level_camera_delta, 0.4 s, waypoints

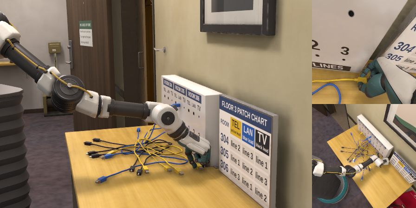R 133 483 1381, 3 96 27, 99 0 -11, 2, tips 16 34 123, 19 59 124, 7 43 71, -10 40 63, -21 39 57. Base. Camera 496, 0 19 98, 100 2 0

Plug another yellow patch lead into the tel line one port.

R498485499500500500498t502520493i500481492m500500495r500500497l501501497 B500500500
